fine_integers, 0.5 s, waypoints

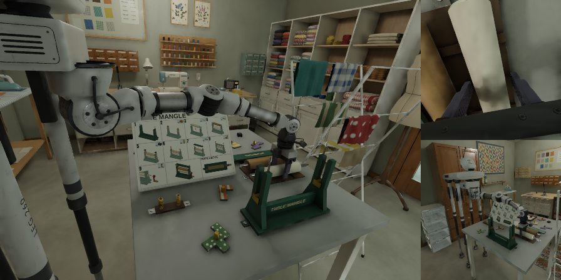R 925 86 34, 0 -1 -100, 4 -100 1, 68. Base. Camera 341 -529 500, 34 86 -39, 94 -34 6
92501,8619,3371,31326,597,-31,6803,0,0,0

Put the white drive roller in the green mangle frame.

92534,8662,3399,31335,477,-2,2803,-6,-13,2
